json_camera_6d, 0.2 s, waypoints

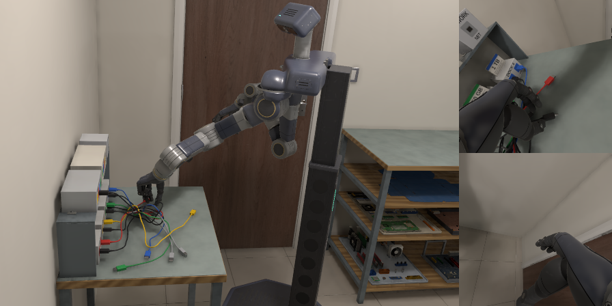R -20 -111 2239, -8 93 36, -95 -18 26, 96, tips 15 -12 123, 21 106 124, 4 106 125, -13 107 122, -28 104 102. L -273 170 1667, -5 92 38, 78 27 -56, 21, tips 15 -29 124, 24 -65 125, 6 -65 125, -10 -40 66, -21 -39 60. Base. Camera 834, 8 -93 -36
{"right": {"position": [-0.020, -0.111, 2.239], "rotation": [-0.302, 0.319, -0.898, -0.950, -0.177, 0.257], "gripper": 0.096, "thumb": [0.015, -0.012, 0.123], "index": [0.021, 0.106, 0.124], "middle": [0.004, 0.106, 0.125], "ring": [-0.013, 0.107, 0.122], "little": [-0.028, 0.104, 0.102]}, "left": {"position": [-0.273, 0.170, 1.667], "rotation": [0.625, -0.263, 0.735, 0.779, 0.275, -0.564], "gripper": 0.021, "thumb": [0.015, -0.029, 0.124], "index": [0.024, -0.065, 0.125], "middle": [0.006, -0.065, 0.125], "ring": [-0.010, -0.040, 0.066], "little": [-0.021, -0.039, 0.060]}, "base": [0.000, 0.000, 0.000]}

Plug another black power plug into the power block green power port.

{"right": {"position": [-0.020, -0.111, 2.239], "rotation": [-0.302, 0.319, -0.898, -0.950, -0.177, 0.257], "gripper": 0.096, "thumb": [0.015, -0.012, 0.123], "index": [0.021, 0.106, 0.124], "middle": [0.004, 0.106, 0.125], "ring": [-0.013, 0.107, 0.122], "little": [-0.028, 0.104, 0.102]}, "left": {"position": [-0.276, 0.188, 1.674], "rotation": [0.691, -0.239, 0.682, 0.721, 0.303, -0.623], "gripper": 0.011, "thumb": [0.015, -0.035, 0.123], "index": [0.023, -0.062, 0.125], "middle": [0.006, -0.063, 0.124], "ring": [-0.010, -0.040, 0.065], "little": [-0.021, -0.039, 0.059]}, "base": [0.000, 0.000, 0.000]}
